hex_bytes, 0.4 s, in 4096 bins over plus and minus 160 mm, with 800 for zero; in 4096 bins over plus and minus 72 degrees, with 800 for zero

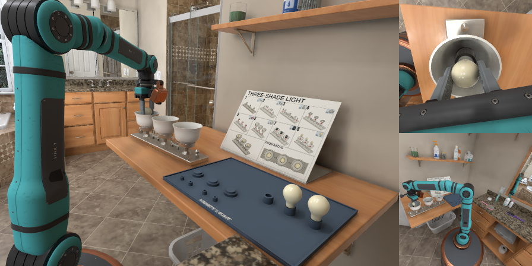R -240 220 1140, 0 100 0, 58 0 81, 44. Base. Camera 1156, 1 26 97, 100 -5 0

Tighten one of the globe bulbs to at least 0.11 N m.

7FB7FF805803801CA0A81800800800
